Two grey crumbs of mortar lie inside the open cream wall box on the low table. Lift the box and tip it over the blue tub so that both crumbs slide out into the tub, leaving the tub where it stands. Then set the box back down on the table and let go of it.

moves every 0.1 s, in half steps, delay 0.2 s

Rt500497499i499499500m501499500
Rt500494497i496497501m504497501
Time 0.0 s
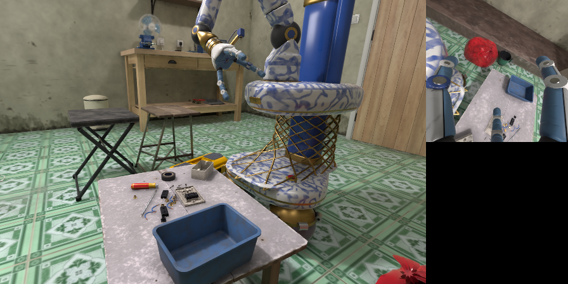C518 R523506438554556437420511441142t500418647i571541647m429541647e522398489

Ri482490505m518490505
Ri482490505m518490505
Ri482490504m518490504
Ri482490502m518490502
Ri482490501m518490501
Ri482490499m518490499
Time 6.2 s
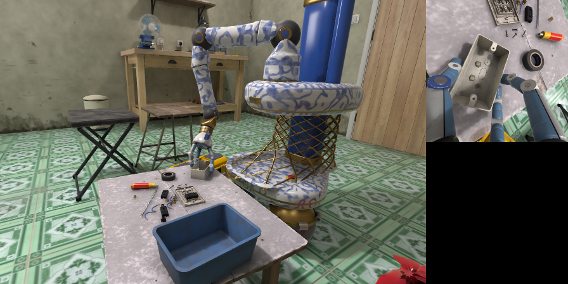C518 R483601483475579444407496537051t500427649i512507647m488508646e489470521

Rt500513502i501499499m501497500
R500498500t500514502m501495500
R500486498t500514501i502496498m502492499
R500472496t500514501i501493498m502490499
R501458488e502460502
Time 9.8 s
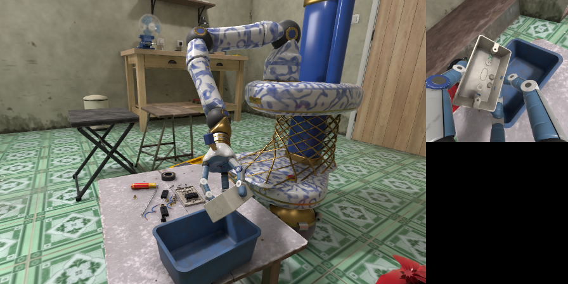C518 R505575372501559419436563544047t500436649i512509648m488510648e488476473

R500502500e525450428
R500502502e533452421
R498500502502502500500e542456417
Re547462420
R500498498499504494500e530480453
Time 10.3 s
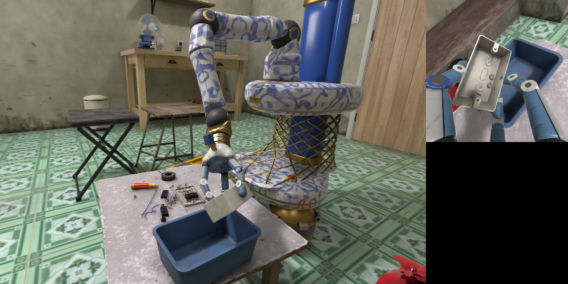C518 R506575372502558419436563543047t500436649i512509648m488510648e495464454

R504498496495508486500
R506496497492510479500
R509496495488512473500
R509494493489512469500
R507492495489512467500
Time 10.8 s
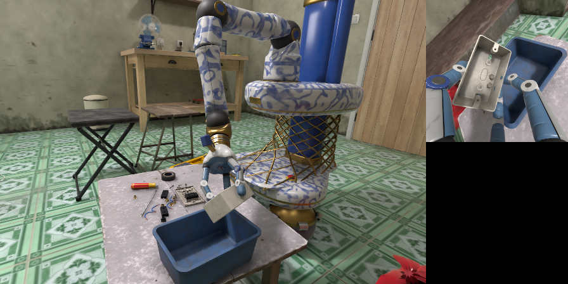C518 R507574371505553415450575544047t500436649i512509648m488510648e497465452

R506492497489510467500
R507492495489510465500
R505490494489508465500
R504490498489508467500
R502490498489508467500
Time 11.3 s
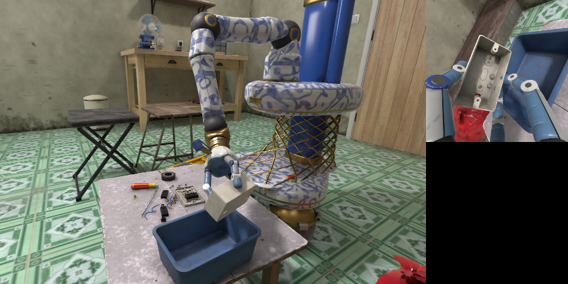C518 R509572369511543410479589540047t500436649i512509648m488510648e492473460

R500492498491506465500
R500490498491504465500
R496490500491504465500
R498492500493504463500
R496490500493502463500
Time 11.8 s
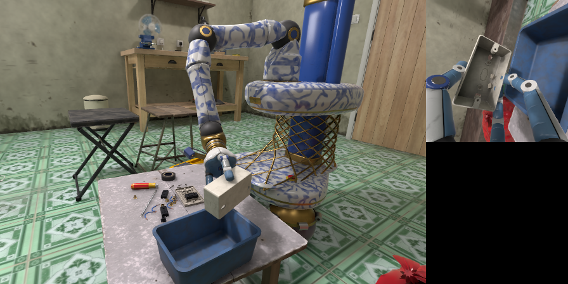C518 R509569369518531406512594533047t500436649i512509648m488510648e491479466

R494490499493502463500
R494492501493502465500
R494492501493500465500
R492492501495498463500
R490492501495498463500e507514489
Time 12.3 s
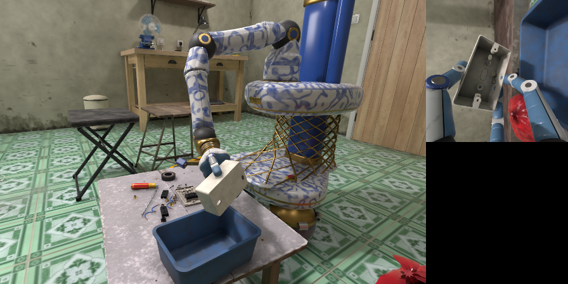C518 R508567369524518405545585527047t500436649i512509648m488510648e491485468

R490492501495498463500e510514483
R490494501497498464500
R488494501497496464500
R486494503497496464500
R486494503497494464500
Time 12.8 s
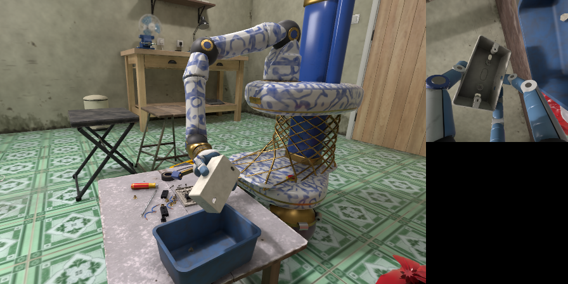C518 R506564369531505405571565527047t500436649i512509648m488510648e493489465

R486496501497494466500
R486498501497494466500
R488498501499494470500
R490498499500494478500
R494498499499498488500
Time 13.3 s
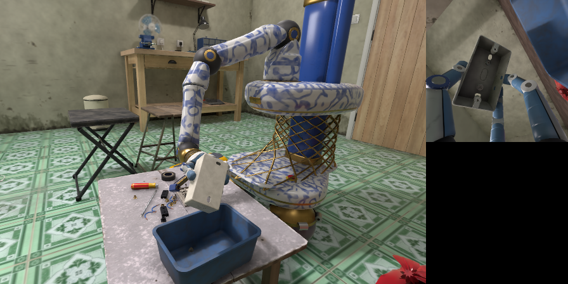C518 R502563370537492407587539531047t500436649i512509648m488510648e496497464

hold
hold
R502502502499504510500
R502502504500508522500
R499502508499510528500
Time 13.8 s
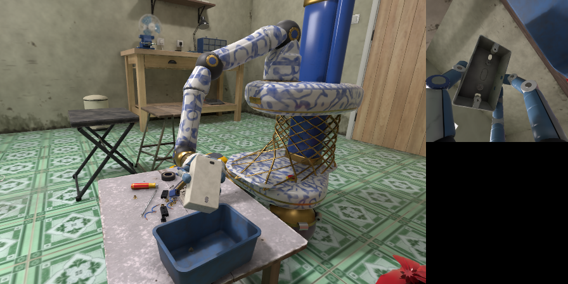C518 R501563370537489408589532532047t500436649i512509648m488510648e497499464

R499502510499510532500
R499504514501510536500
R498502520503510536500
R498502524503510534500
R495502528503508536500
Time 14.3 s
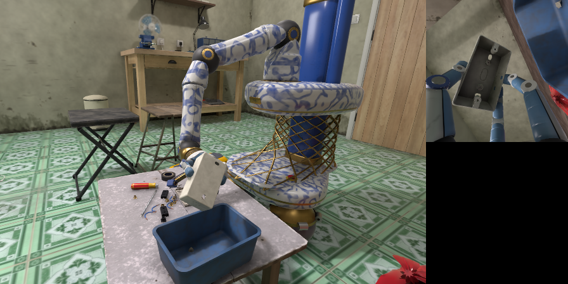C518 R501564372530499404578558523047t500436649i512509648m488510648e492491469

R495502532505508537500e486468523
R495500536505508537500
R494500540505506537500
R494500544507506535500
R494500548507504535500
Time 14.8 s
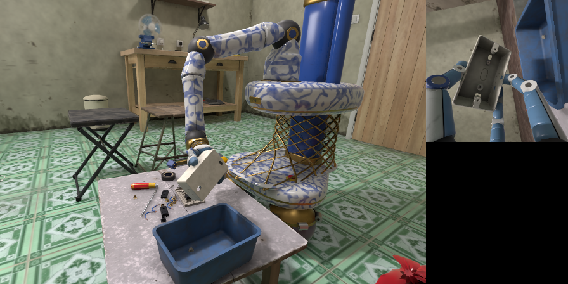C518 R499565381519511402555581520047t500436649i512509648m488510648e488483477

R493500554507504537500
R493500558509504537500
R493500560509502535500
R492502564509500535500
R492502570511500535500
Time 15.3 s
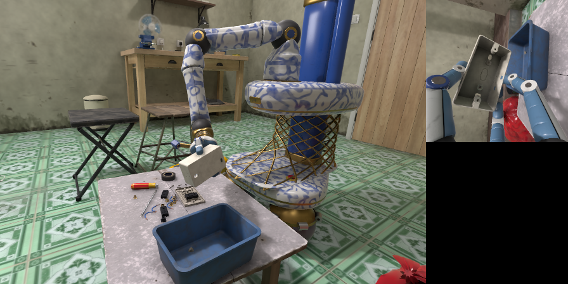C518 R497566396508523403525594524047t500436649i512509648m488510648e485475487

R491500572511500535500
R491502574513500535500
R491504574513498533500
R491502572513496531500
R489504573515496534500e502470518
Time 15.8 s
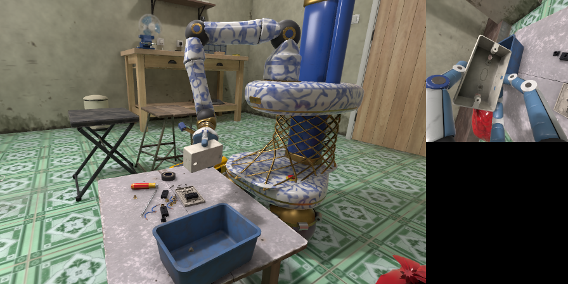C518 R494567416498534406493594534047t500436649i512509648m488510648e485467498

R491506572517496534500e503470516
R492506570517496532500
R491506572517494532500
R491508572519492532500
R491510572519492530500
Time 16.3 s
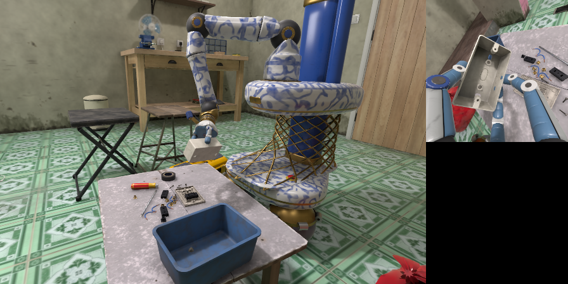C518 R491568437488546412463580547047t500436649i512509648m488510648e486459504

R492512570520492528500
R492516568520492528500
R492518568522490528500
R494518566524488528500
R495522560524488526500
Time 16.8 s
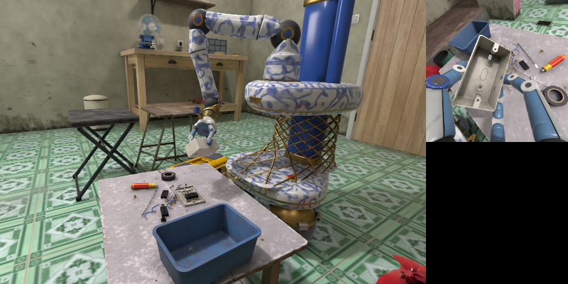C518 R488572457480557420438556556047t500436649i512509648m488510648e487456508

R493528560524488524500
R493532556524486522500
R495536552526484522500
R496540542526484522500
R495542536526484520500
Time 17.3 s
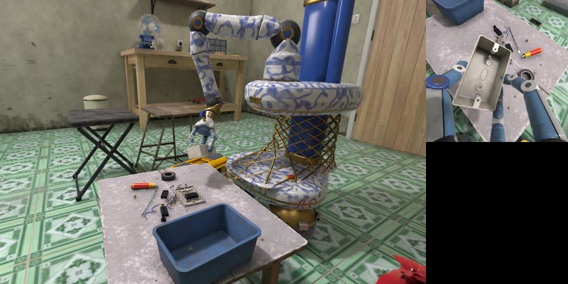C518 R486580474474568432421525555047t500436649i512509648m488510648e486459509

R497544528526482518500
R498542518526482518500
R499542512523486514500
R499540508517488510500
R498532504510492505500
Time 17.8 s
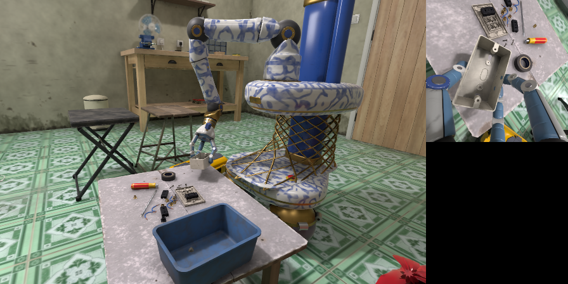C518 R484592482470578444410496543047t500436649i512509648m488510648e485467503

R500524502
R500516500
R500510500
R500504500
hold
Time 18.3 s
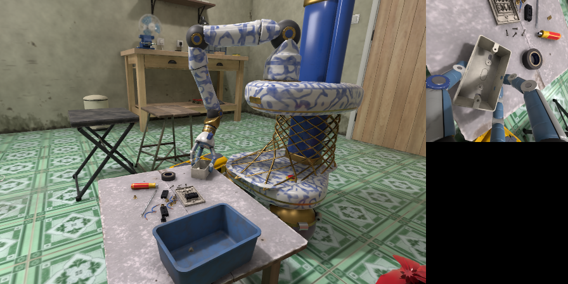C518 R484600483470580448408491539047t500436649i512509648m488510648e485472501

hold
Rt500491498i499500500m494499499
Rt500495500i499500500m492496500
Rt500490498i501500500m492496500
Rt500489497i501500500m493497499
Rt500487496m495499499
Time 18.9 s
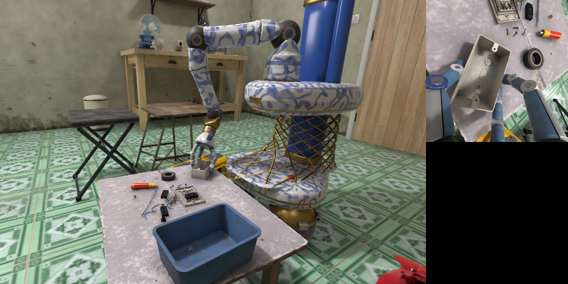C518 R484600483470580448408491539053t500430648i512509648m484508648e485472501

Rt500493498m501501499
Rt500498500m505502500
Rt500500501i501500500m506502500
Rt500499501i502500499
Rt500498500
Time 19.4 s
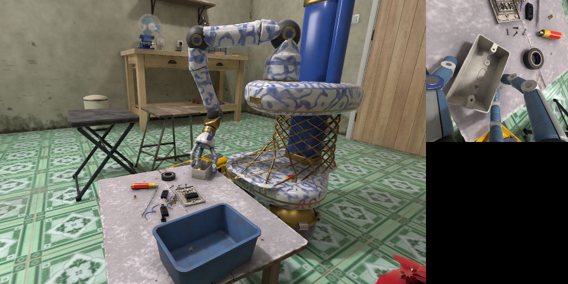C518 R484600483470580448408491539062t500418645i513509648m482508647e485472501

Rt500496499
Rt500495498
R500498500t500495498
R498486500t500495498
R498468502
R499450506t500496499
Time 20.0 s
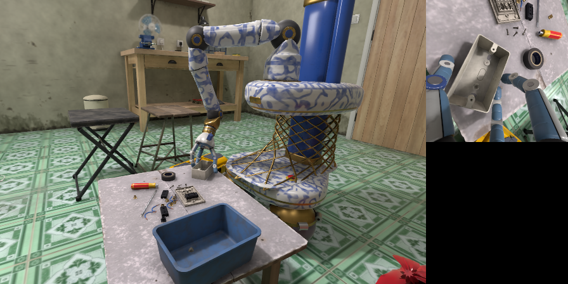C518 R484600483470580448408491539066t500412644i514509647m485508647e485471501

R501434510t500496498
R505418516500500500500t500495497
R508412521e515416515
R510428521
R510448519
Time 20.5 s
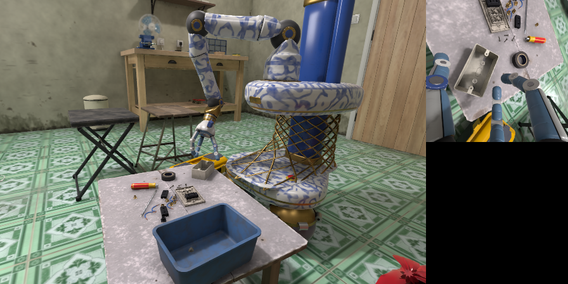C518 R485582486470580448409491539070t500405640i514509647m485508647e486452502

R505472509t500499500
hold
hold
Rt500501501
hold
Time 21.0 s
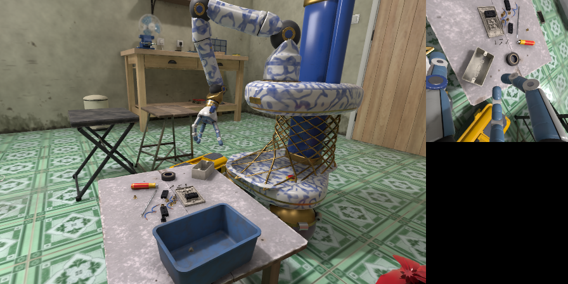C518 R486573489470580448408491539072t500402639i514509647m485508647e488445503

Rt500502501
Rt500501500
hold
Rt500498499
hold
Rt500499500
Rt500502501
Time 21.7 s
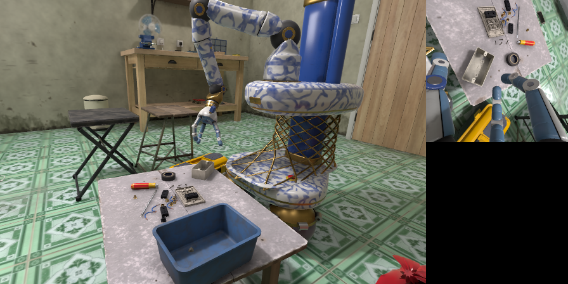C518 R486573489470580448408491539072t500402640i514509647m485508647e488445503

hold
hold
Rt500499499
Rt500498499
hold
hold
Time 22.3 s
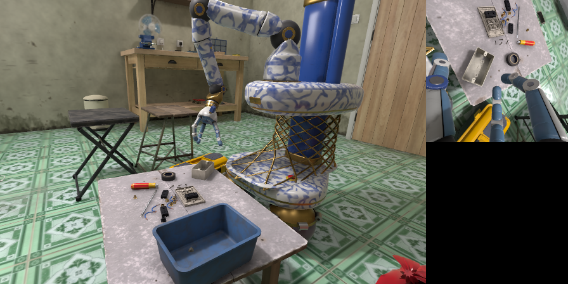C518 R486573489470580448408491539071t500404640i514509647m485508647e488445503

Rt500501501
done
